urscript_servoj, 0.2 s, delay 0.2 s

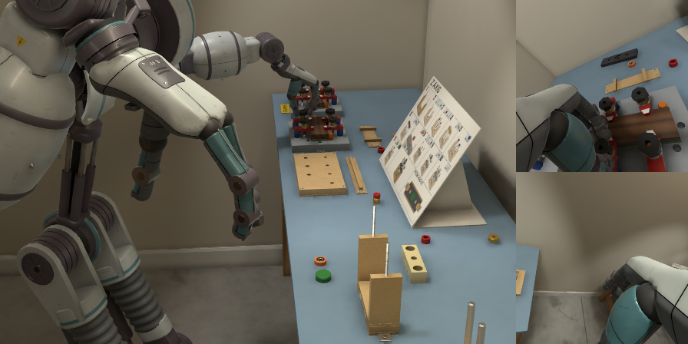R joints 32 69 34 117 69 -112 24, 469 -601 1352, 1 1 -100, 96 -26 1, 119, tips 21 -14 152, 30 130 154, 6 130 155. L joints -35 44 61 91 59 -55 4, 221 921 891, -2 0 -100, -75 -66 2, 22, tips 21 -35 153, 33 -76 154, 9 -78 154. Torso joints 532. Base. Camera 742 -1221 1696, -28 86 -42, 96 29 -3
servoj([0.5587, 1.2118, 0.5955, 2.0348, 1.1988, -1.9574, 0.4223]) # right
rq_move(0) # right
set_thumb([0.021, -0.014, 0.152]) # right
set_index([0.030, 0.130, 0.154]) # right
set_middle([0.006, 0.130, 0.155]) # right
servoj([-0.6098, 0.7594, 1.0572, 1.5952, 1.0280, -0.9660, 0.0724]) # left
rq_move(208) # left
set_thumb([0.021, -0.035, 0.153]) # left
set_index([0.033, -0.076, 0.154]) # left
set_middle([0.009, -0.078, 0.154]) # left
set_torso([0.532])
set_base([0.000, 0.000, 0.0000])

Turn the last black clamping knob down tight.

servoj([0.5583, 1.2120, 0.5945, 2.0331, 1.1978, -1.9561, 0.4208]) # right
servoj([-0.6015, 0.8439, 1.0715, 1.3820, 1.5599, -1.0835, -0.8081]) # left
rq_move(241) # left
set_thumb([0.023, -0.059, 0.145]) # left
set_index([0.032, -0.066, 0.150]) # left
set_middle([0.009, -0.067, 0.150]) # left
set_base([0.000, 0.000, -0.0003])
